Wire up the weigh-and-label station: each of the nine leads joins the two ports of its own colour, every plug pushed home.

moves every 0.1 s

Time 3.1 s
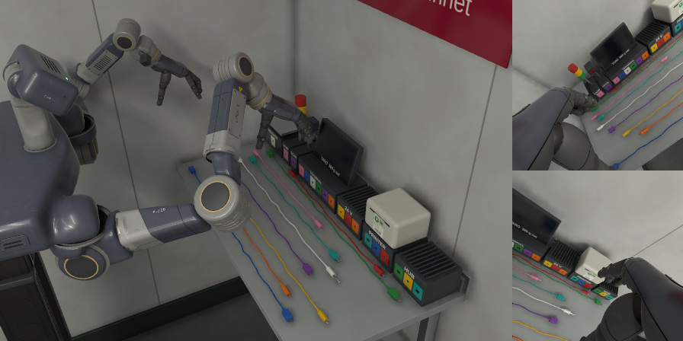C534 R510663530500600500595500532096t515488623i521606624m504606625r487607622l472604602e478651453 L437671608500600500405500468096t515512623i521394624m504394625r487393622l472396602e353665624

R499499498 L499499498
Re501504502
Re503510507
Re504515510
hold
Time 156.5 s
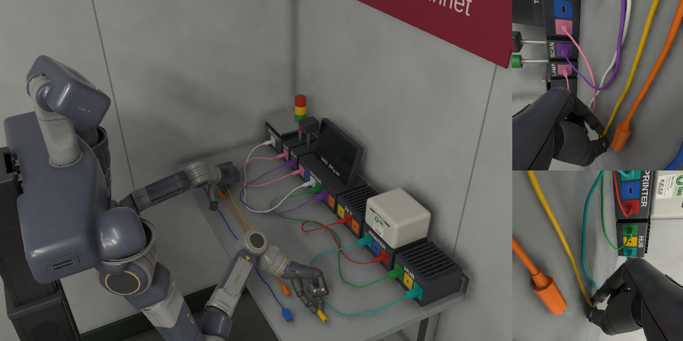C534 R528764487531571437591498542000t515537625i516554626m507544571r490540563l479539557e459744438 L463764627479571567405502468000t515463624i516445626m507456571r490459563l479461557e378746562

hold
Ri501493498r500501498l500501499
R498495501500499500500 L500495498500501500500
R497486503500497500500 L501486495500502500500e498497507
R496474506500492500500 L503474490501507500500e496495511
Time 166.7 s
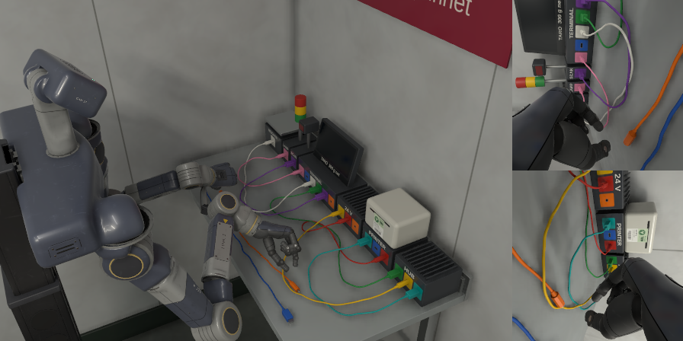C534 R512747509536570439587498550005t515533625i516561625m506544574r490541566l478539560e466739455 L463752606483571569404502474004t515467624i516439625m507456574r490460566l479461560e376745574

L497533503t501493498i501507498m500500499r500500499l500500499e486506480
L498528502t500501501i500498501m499500500r499500500l500500501
L499519501
L499509500r500500501
L499502500t500502500
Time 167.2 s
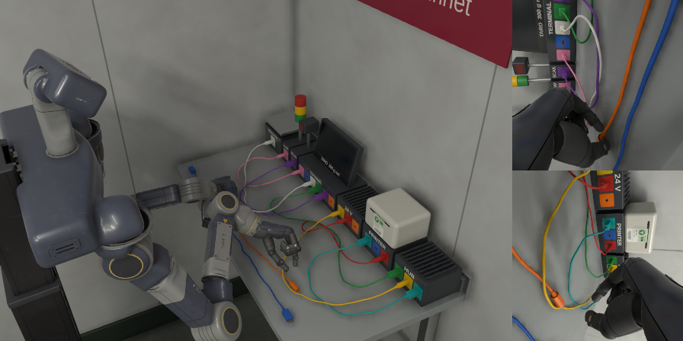C534 R512747509536570439587498550005t515533625i516561625m506544574r490541566l478539560e466739455 L462764607483571569404502474004t515467625i516439625m506456574r490460566l479461560e371747566

hold
Ll500500499
Lt500496500i500504500
Li500505500
Lt500495500i500506500
Lt501495500i501506500
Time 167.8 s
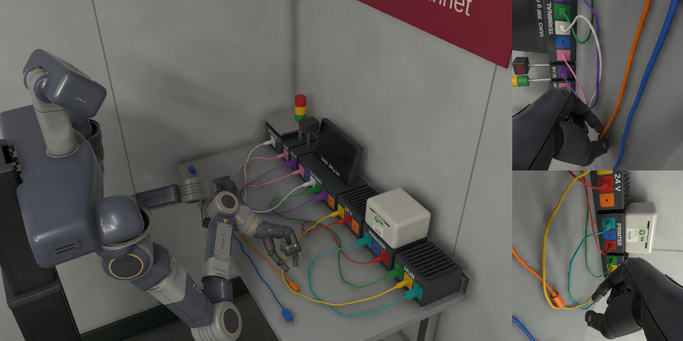C534 R512747509536570439587498550005t515533625i516561625m506544574r490541566l478539560e466739455 L462764607483571569404502474000t515464624i516442626m506456574r490460567l478461559e371747566

Lt500496500i501507499
Lt500499500i500504499
Lt500496498i501507497m501500499r500500498l501500499
Lt501496498i501506498m501500497r500500497l501499498
Lt501494498i501507498l501500497
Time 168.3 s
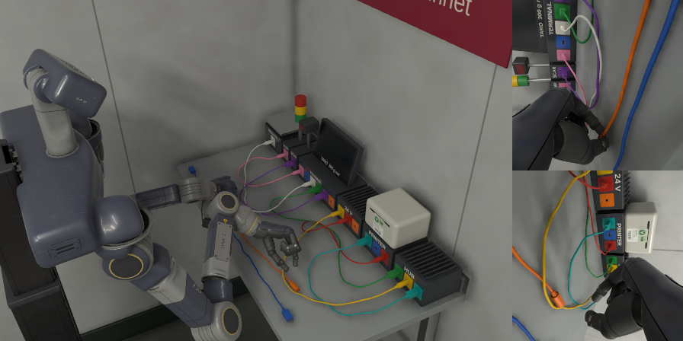C534 R512747509536570439587498550005t515533625i516561625m506544574r490541566l478539560e466739455 L462764607483571569404502474000t515463624i516445626m506456573r490460565l479461558e371747566

Lm500500497r500500497
Li501507498m500500497l500500498
hold
Lm500500498r500499498l500499499
R499500500 L499499499
R497500505 L500490496500499500500
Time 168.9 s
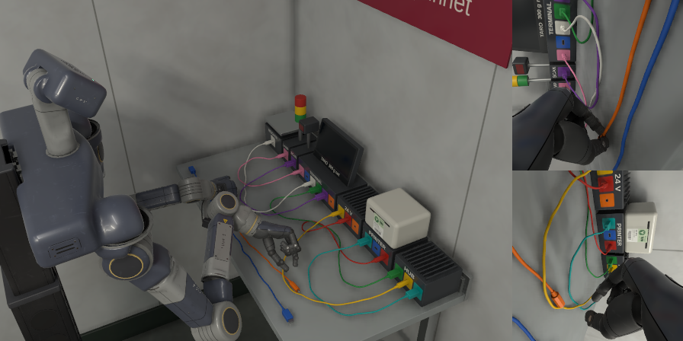C534 R512748510536570439587498550005t515533625i516561625m506544574r490541566l478539560e466739456 L462764607482571568404502473000t515463624i516445626m507456568r490459561l479460555e371747566

R494500511500501500500 L501479494500498500500
R491501518500502500500 L501469496500495501500
R488502523500503500500 L500465502500492501500
R487502526500503500500 L497476518500492501500
R486502528501503500500 L492492534500493501500
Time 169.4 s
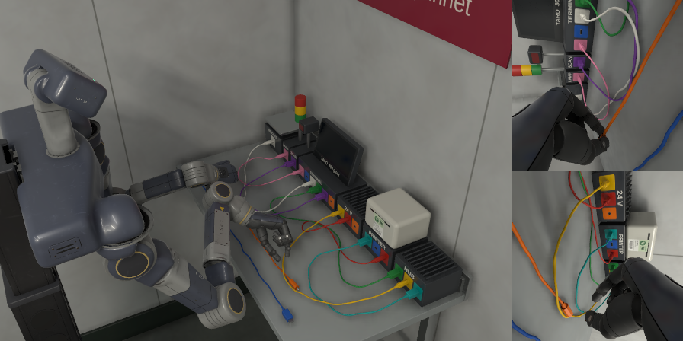C534 R507749522534570437589498546005t515533625i516561625m506544574r490541566l478539560e469736466 L462750611474570566407500463000t515463624i516445626m507456568r490459561l479460555e380744576

R486501529501503500500 L489500541500495500500e493495511
R486501528500503500500 L489501540e490495510
R487502526500503500500 L489501538500499500500
R489502523501502500500e492494525 L490502535
R491501517501502500500e491496519 L492501529
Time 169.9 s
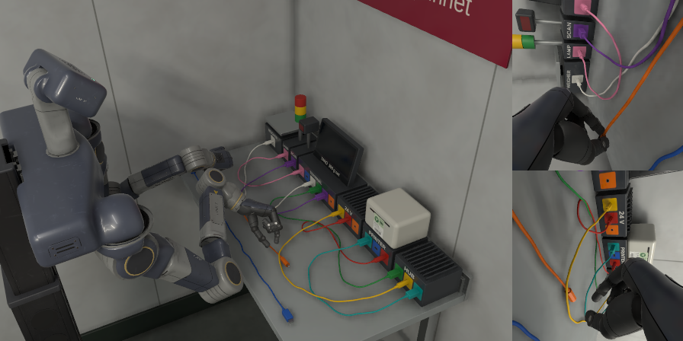C534 R500750536530571436591498541005t515533625i516561625m506544574r490541566l478539560e467731482 L456752632471571564409500459000t515463624i516445626m507456568r490459561l479460555e376742580

R493500511e494497513 L494500521
R496500505 L497499511
L499499503
hold
hold
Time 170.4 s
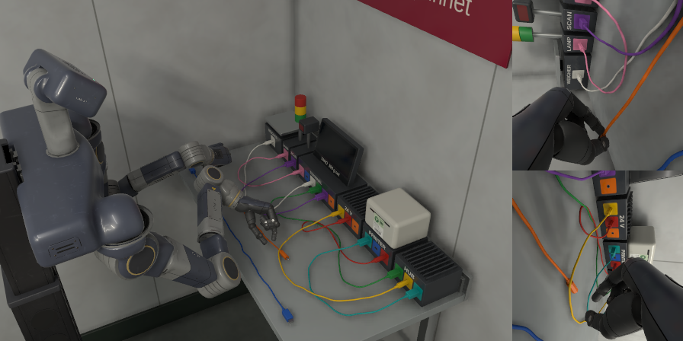C534 R498750539530571436591498540005t515533625i516561625m506544574r490541566l478539560e466731485 L455752637471571565409500459000t515463624i516445626m507456568r490459561l479460555e374741582

hold
hold
R505502507500497500500
R510507514500494500500
R511514516500493500500
R509520515500493500500
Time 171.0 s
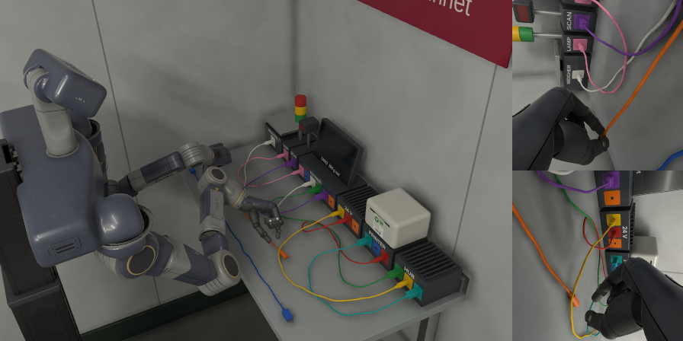C534 R502753544534570438588498547005t515533625i516561625m506544574r490541566l478539560e466730486 L455752637471571565409500459000t515463624i516445626m507456568r490459561l479460555e374741582

R505521508501495500500
R502520501
R502517496
R502514494
R504508491
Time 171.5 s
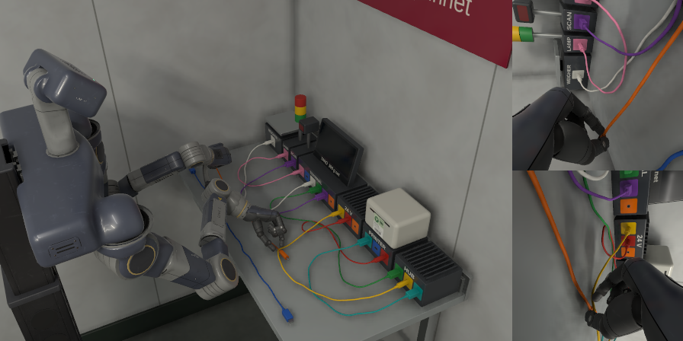C534 R504764545537571440586498551005t515533625i516562625m506544574r490541566l478539560e464732485 L455752636471571565409500459000t515463624i516445626m507456568r490459561l479460555e374741582

R504502490
R503501492
hold
hold
hold
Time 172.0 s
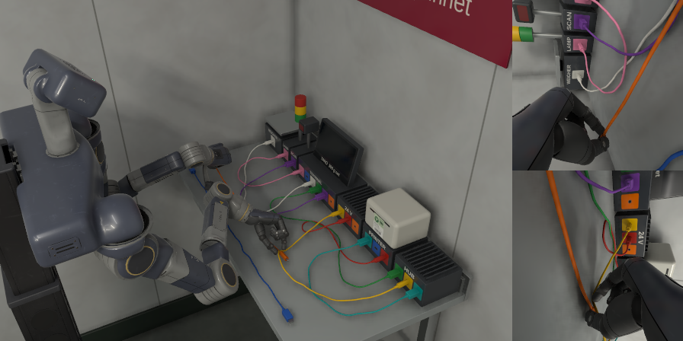C534 R506764543537571440586498551005t515533625i516561625m506544574r490541566l478539560e464733482 L455752636471571565409500459000t515463624i516445626m507456568r490459561l479460555e374741582

Rt500506500i500496501
hold
Ri500495500
R500502497t500502499i501492499
Rt500500499i501491499
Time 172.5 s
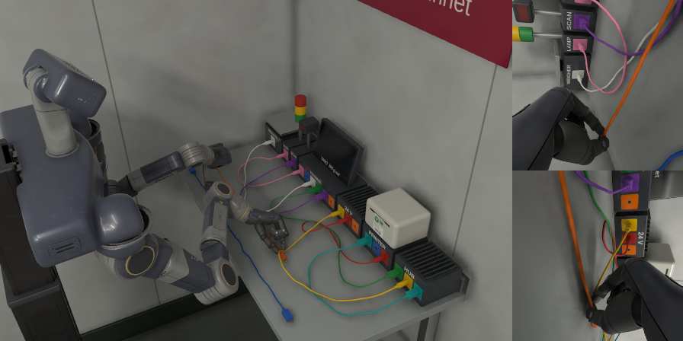C534 R506764544537571440586497551000t515537625i515559627m506544574r490541566l478539560e464733482 L455752637471571565409500459000t515463624i516445626m507456568r490459561l479460555e374741582

Ri501492499
Rt501506499i502492497m500500499r500500499l501500499
Rt501507499m500500497r500500497l501500497
Ri501493497
Rm500500497r500500497
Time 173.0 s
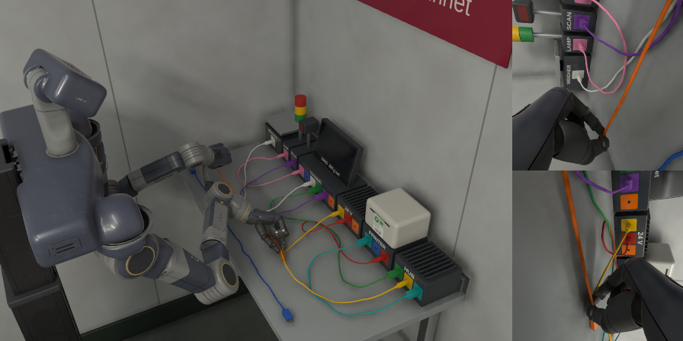C534 R506764544538571440586497551000t515540624i516558626m506544572r490541564l479539557e465733482 L455752636471571565409500459000t515463624i516445626m507456568r490459561l479460555e374741582

Rm500500497r500500497l500501498
hold
Rm500500498
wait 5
Rt500504499m500500499l500500499
R499501497i501491498r499501499
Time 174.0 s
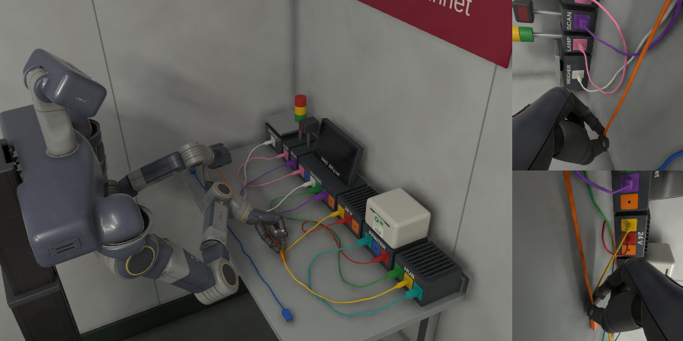C534 R506764544538571440586497551000t515540624i516558626m506544568r490541561l479540555e464733482 L455752636471571565409500459000t515463624i516445626m507456568r490459561l479460555e374741582

hold
hold
Rt500505498i501491497
hold
Ri502491497
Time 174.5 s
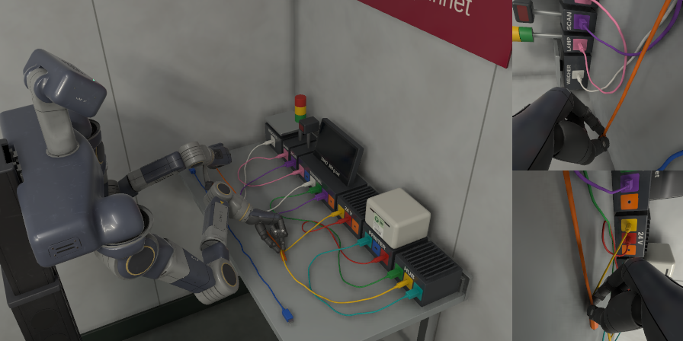C534 R506764544537571440586497551000t515540624i516557627m506544568r490541560l478540554e465733482 L455752636471571565409500459000t515463624i516445626m507456568r490459561l479460555e374741582

hold
hold
R500499499500500500500
Rr500500499
Rt500505499
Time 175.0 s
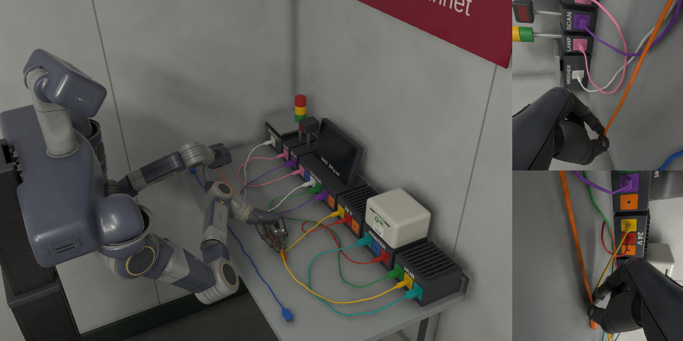C534 R506764544538571440586497551000t515540624i516556626m506544568r490541560l478540554e465733482 L455752636471571565409500459000t515463624i516445626m507456568r490459561l479460555e374741582

R499500498m500500499
R499500498500501500500t500504499
R499501498500504500500t500499500i500497499m500500502r500500502l501500502
R500502498499508501500t500492500i499504499m500499504r500500503l501499504
R501502498499512501500t500489500i499507499m500500503r500500504l500499504
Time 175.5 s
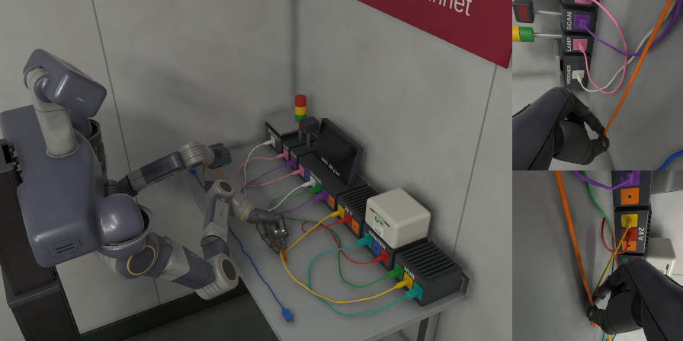C534 R506764544532570437590498544000t515536624i516558626m506544570r490541562l479540557e464732485 L455752636471571565409500459000t515463624i516445626m507456568r490459561l479460555e374741582

R502502498500515500500t500490500i499508499m500500502l500499504
R503501499501516500500t500494500i499507499m500500502r500500502l500500502
R503501500500514500500i499506500m500500502r500500502
R502501500500510500500i499505500m500500502
R501500499501506500500m500500502r500499501
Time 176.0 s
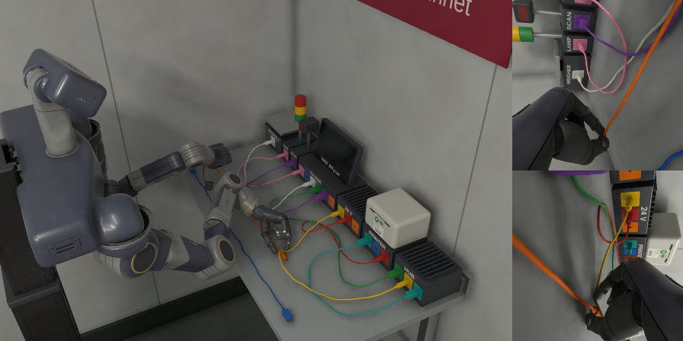C534 R507764544517570431598498521010t513529624i515565624m506544573r490541565l478539560e463725495 L455752637471571565409500459000t515463624i516445626m507456568r490459561l479460555e374741582

R501500498501503500500t502499501i499504501
hold
Rt503499501i500502501
Rt503500500i500500501
R500501497i500499500
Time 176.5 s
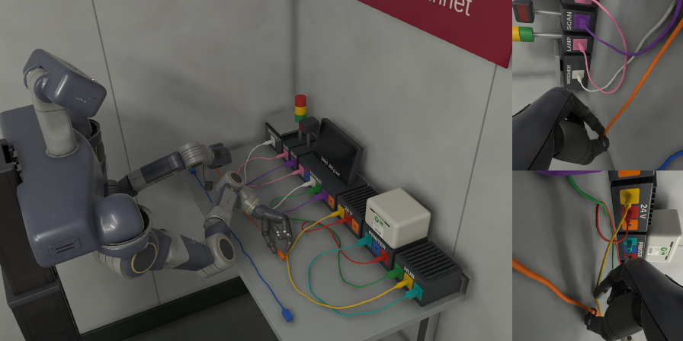C534 R507764544515571431598498519012t514529625i515567626m506544574r490540566l478539560e463725496 L455752637471571565409500459000t515463624i516445626m507456568r490459561l479460555e374741582

R501501492t504500500
R503501487i500498500
R503501484i500498500
R503502484i500498500
R503502484
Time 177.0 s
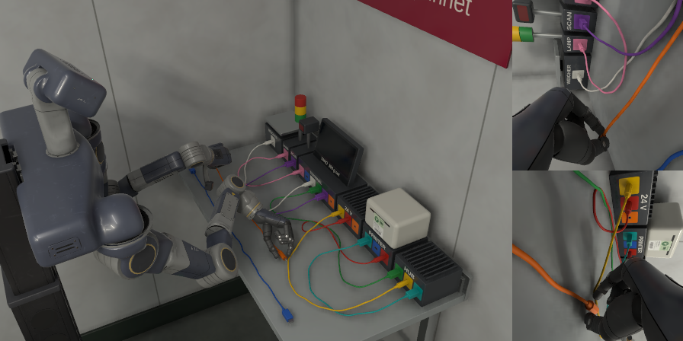C534 R508764538515571431598498519010t515529624i515565626m506544574r490540566l478539560e464728491 L455752636471571565409500459000t515463624i516445626m507456568r490459561l479460555e374741582

R503502484
R502502484
R502502484
R502502484
R502502487t504499501
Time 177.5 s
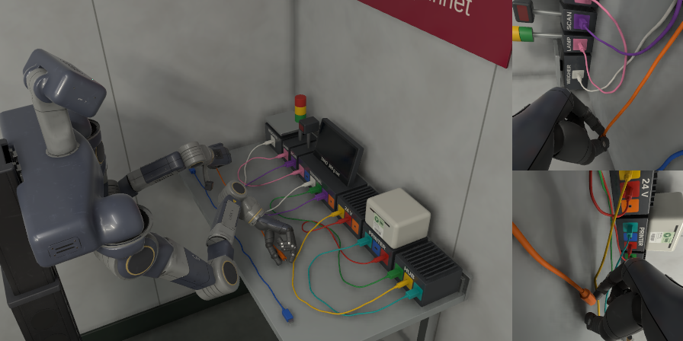C534 R509764531515571431598498519010t514530624i515565626m506544574r490540566l478539560e465732484 L455752637471571565409500459000t515463624i516445626m507456568r490459561l479460555e374741582

R501501492
hold
R500502497t504499500
hold
R500502498500499500500
R500502499500495500500
R499501501500491500500t504499500
